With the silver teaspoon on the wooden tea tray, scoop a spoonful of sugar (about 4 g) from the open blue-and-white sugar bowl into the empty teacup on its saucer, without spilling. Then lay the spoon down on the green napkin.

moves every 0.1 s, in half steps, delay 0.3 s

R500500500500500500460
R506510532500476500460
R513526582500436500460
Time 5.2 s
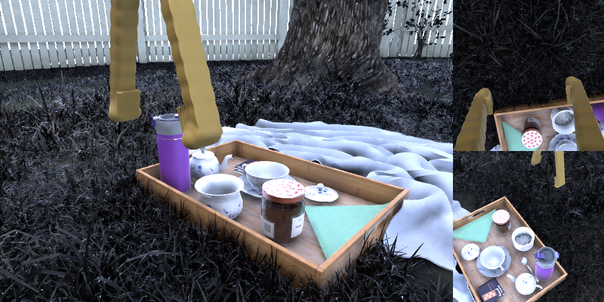C519 R479524339500600500430500571140

R515538615500414500500
R518542621500410498500
R520542622502414498460
R520544624502420498460
R518544621504426499460
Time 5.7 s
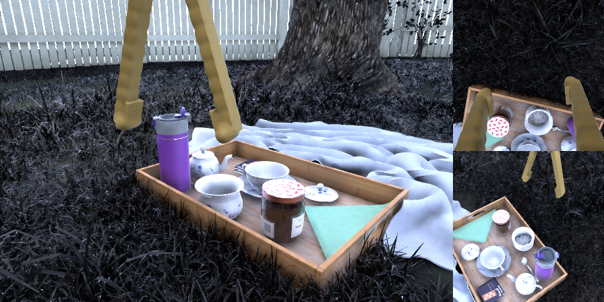C519 R482530357499600499405500532133

R517544617504432499460
R517544615504440499460
R520546613504446499460
R520548613505450497460
R518548611505454497460
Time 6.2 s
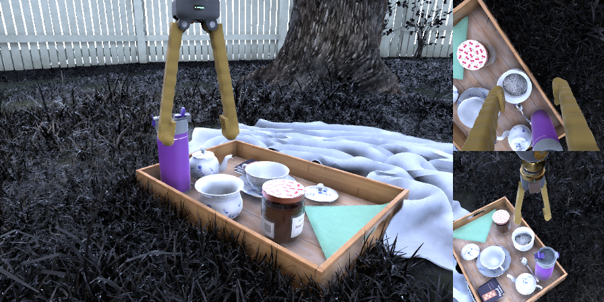C519 R487542389499600498407498463089

R513536584503468496463
R507516538
R504502509505498497500
R502500498
R500500498502500498482
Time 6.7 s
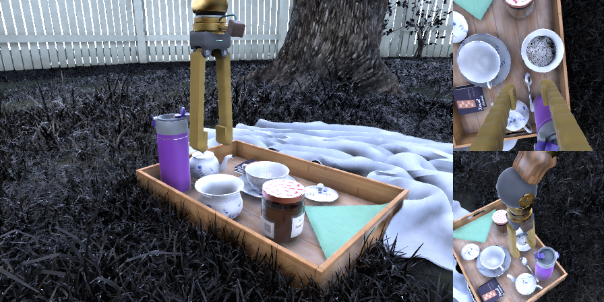C519 R490552415499600498428498430044

R493518505502500500500
R481548513
R475568516502500502500
R480568519
R485562516504500501500
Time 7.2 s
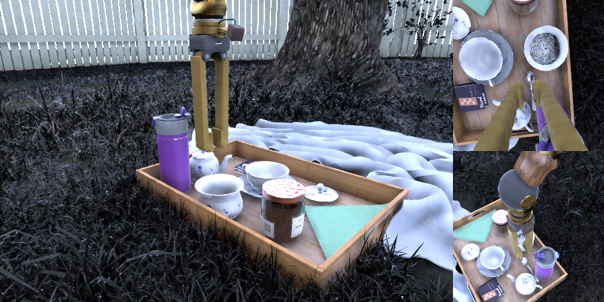C519 R490555416500600500428500430013

R488556512504500501500
R492546511504500501500
R490542508
R493536507
R495530507
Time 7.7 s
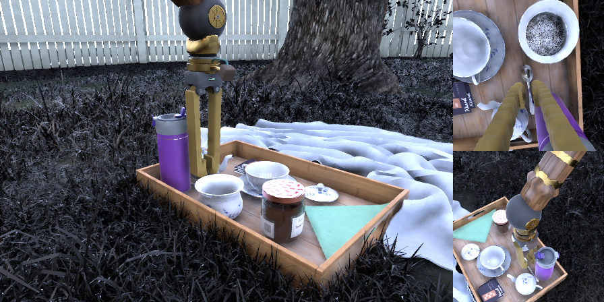C519 R485572420498600501428499430012

R495520505
hold
hold
hold
R500500500
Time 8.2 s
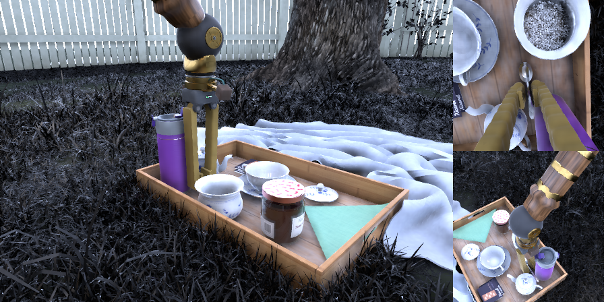C519 R483580422498600502428500430012

R500504498
R502508498
R502510500
R500510500
R498510500
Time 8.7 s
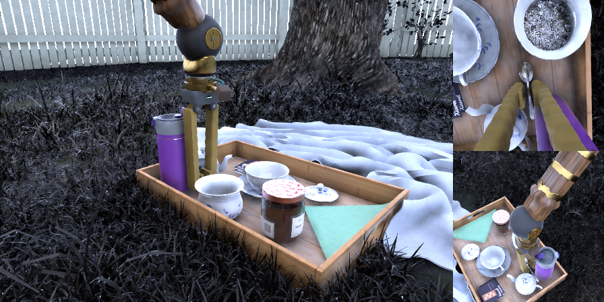C519 R483580422498600502428500430012

R500510500
R500500500
hold
R500500500
hold
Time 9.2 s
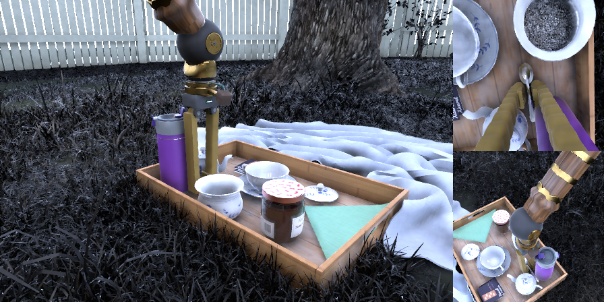C519 R483582422498600502428500430012

hold
hold
R500500500500500500494
R500500500500500500494
R500498500500502500494
hold
R500500500500500500489
R500500500
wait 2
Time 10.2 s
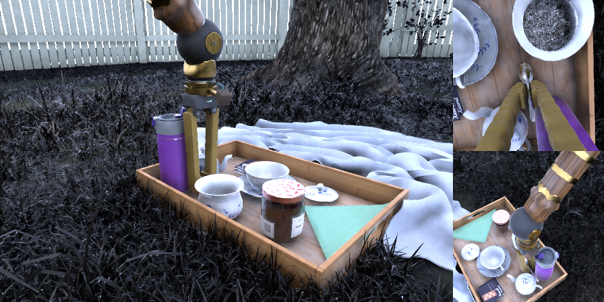C519 R483582422498600502428500431005

hold
hold
hold
hold
R513500496500502502500
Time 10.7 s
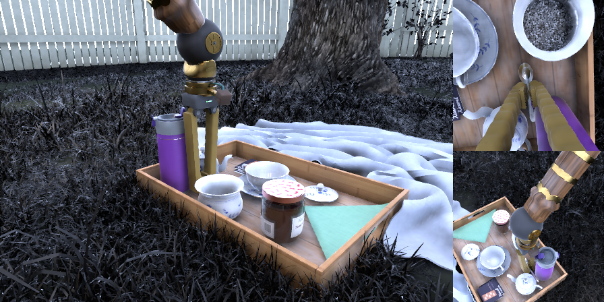C519 R483582422498600502428500431004

R526500491498504502500
R531498487498504502500
R529496487498502500500
R531492485496498497500
R531486485495496495500
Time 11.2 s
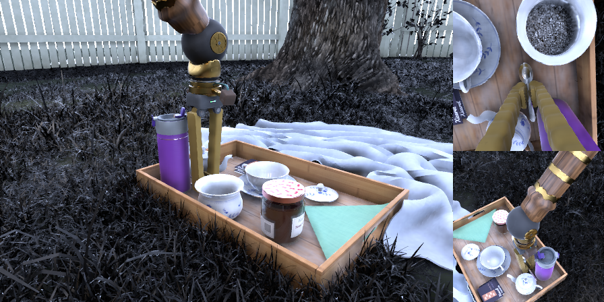C519 R486582421497600501427499432004

R527476485496488491500
R525460486496482489500
R530442493496484491500
R536436494493486493500
R543438488490484490500
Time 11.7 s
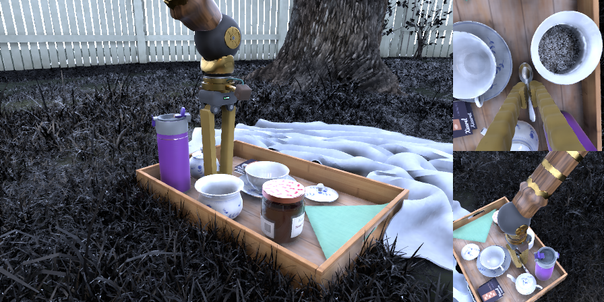C519 R494580417500600498429499429004

R547444478485480483500
R542462471482476474500
R536476470479472470500
R536488468480472468500
R545496464483472468500
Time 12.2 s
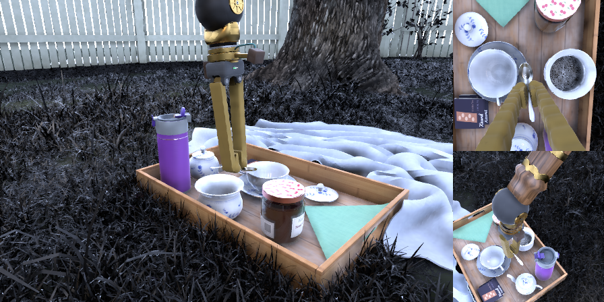C519 R504564413511599493442501419004

R552504459487470471500
R560518460490472476500
R566532461493476480500
R567542466497482483500
R562546473497486481500
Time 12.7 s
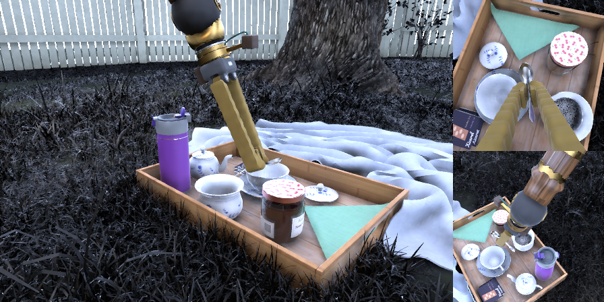C519 R516561404539591485465500406004

R546544482497492481500
R528538491499498484500
R519532495499500486500
R514530499499500486500
R511532498498500487500
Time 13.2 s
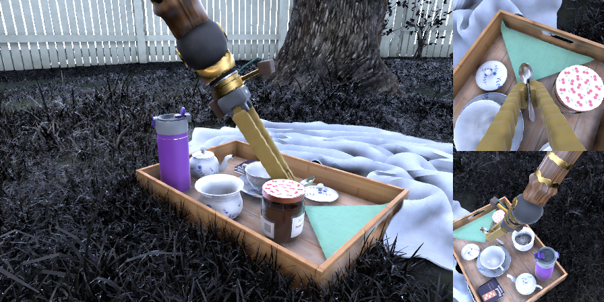C519 R532571396554583488480499402004

R509526498498500489500
R504518499
hold
hold
hold
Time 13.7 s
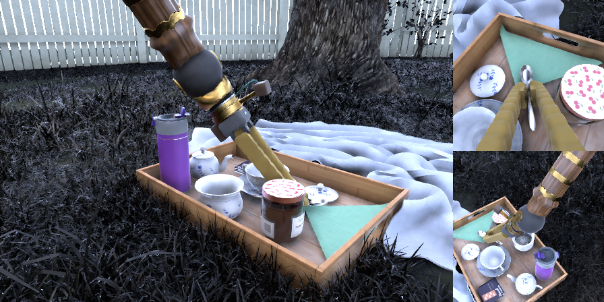C519 R536579395562577487479499402004

R498480500
R494456501502500502500
R485438503502502509500
R473432503501508514500
R460428505502516521500
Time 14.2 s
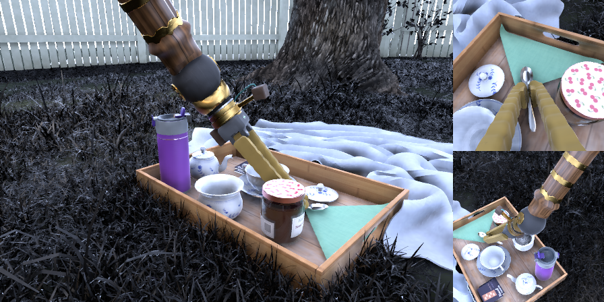C519 R536578395563576487480500402003

R450432507505524525500
R444444508509530530500
R440456507510532534500
R438464507512534535500
R431468510517538538500
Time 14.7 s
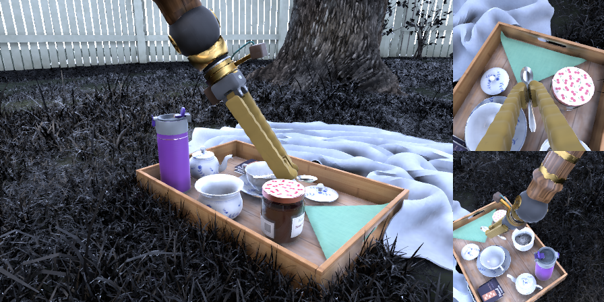C519 R528561396553584485471502404003

R424474512523542539500
R418478515527542540500
R412482514531542540500
R414488515534540537500
R418492515535536533500
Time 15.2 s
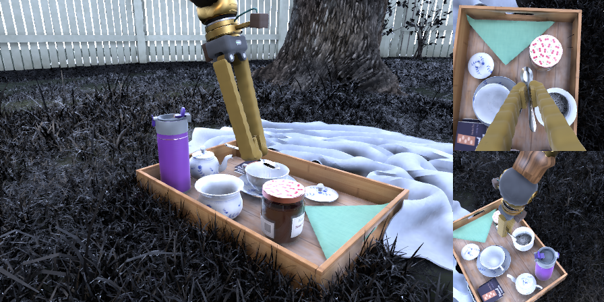C519 R510552399522597486441502419003

R441494511526526523500
R475496505
hold
hold
hold
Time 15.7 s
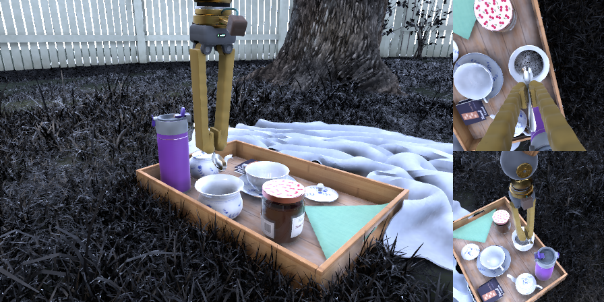C519 R490549402495599510418501443003

hold
R501498496514502511500
R503498492531502522500
R508502489540500528500
R508508489544500528500
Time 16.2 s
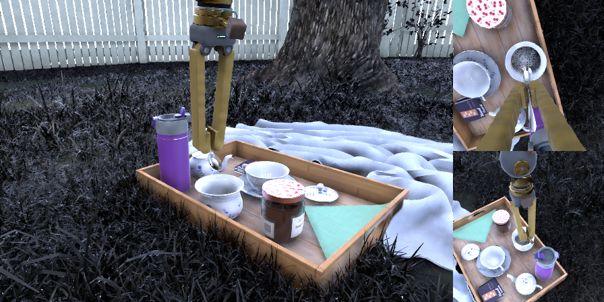C519 R489549402492599511418500443003

R510516488547500529500
R510528488547500529500
R508540491542502526500
R505548495535502521500
R503550494526502513500
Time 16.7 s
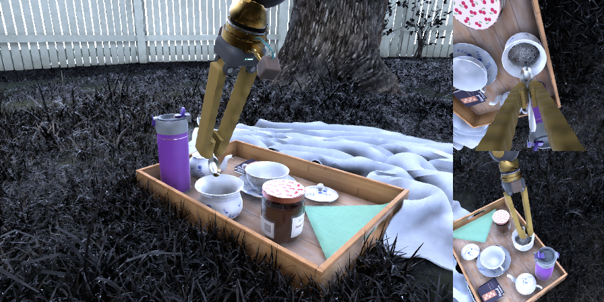C519 R490551399471587540418499443003

R501550496519502508500
R501542496
R500532498500502498500
R504520499489502492500
R503512496480502486500
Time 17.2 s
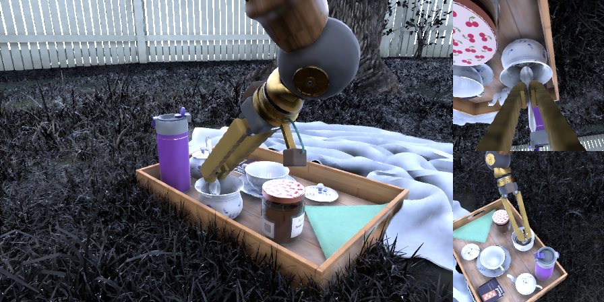C519 R492563398458568560418500443003

R503504494475500483500
R504502491471498482500
R506502491471498482500
R505502495471500482500
R503504494469500482500
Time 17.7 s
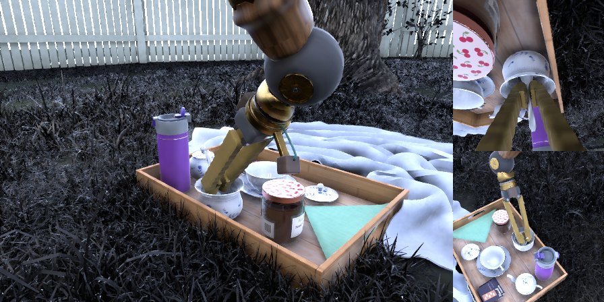C519 R492568397464576554417501444003

R503504494469500480500
R503502494467498480500
R503500494467498480500
R503496496469500480500
R502490500473500483500
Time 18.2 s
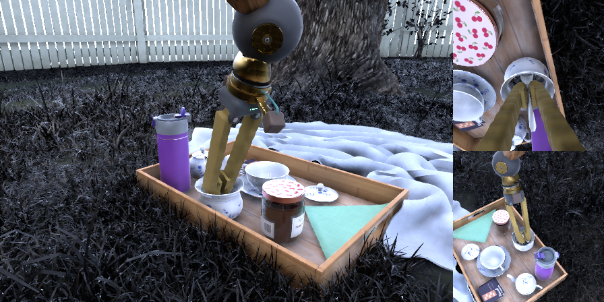C519 R494570395478592533417501444003

R498488502473500483500
R495486507471500482500
R494480511473500481500
R491478515473500483500
R489476516475500483500
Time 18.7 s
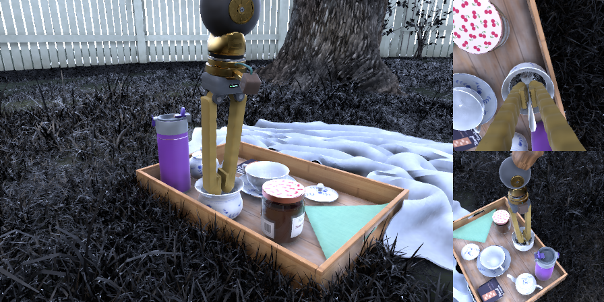C519 R494568394494599509417500444003

R489474514475500483500
R489470514473500483500
R492468513471500482500
R497476508475500483500
R499488504
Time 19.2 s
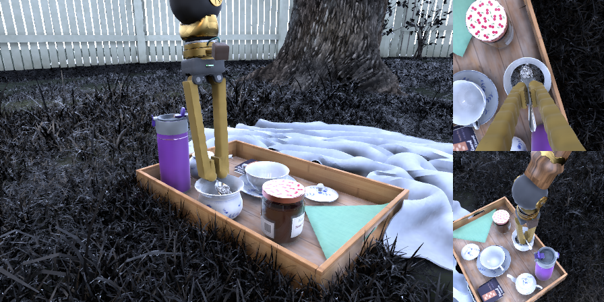C519 R492563398510599487417500444003

hold
hold
hold
hold
hold
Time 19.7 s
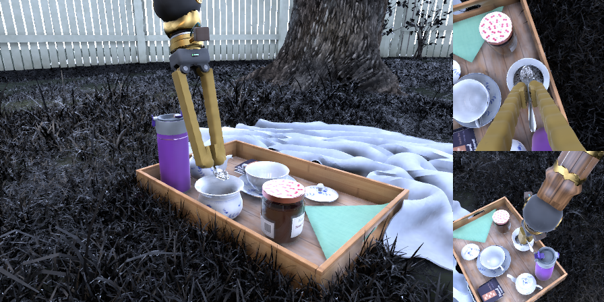C519 R490558400520594472418500443003

hold
hold
hold
R501494504498496500500
R504490509494490497500
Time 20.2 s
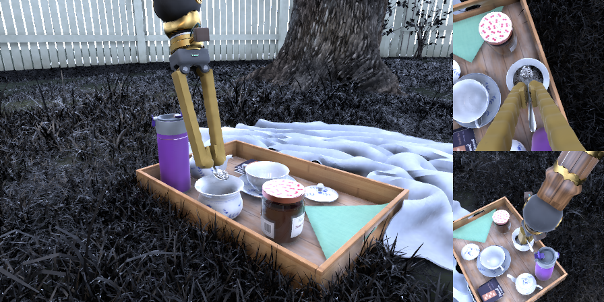C519 R490558400520594472418500443003

R511490516494486497500
R516492521496484497500
R523494529500480498500
R526496533500474498500
R528500538500470498500
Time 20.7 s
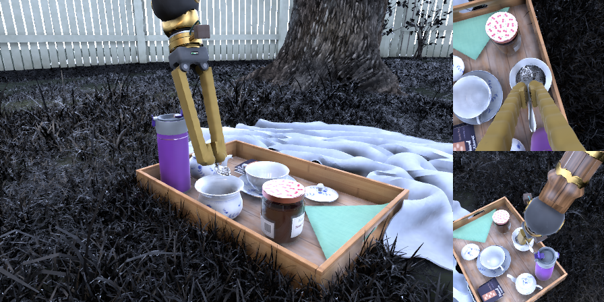C519 R491556402522593470421499438003

R531502540502466498500
R534506539502464500500
R534508539502462498500
R532512536500460498500
R532514534500460498500
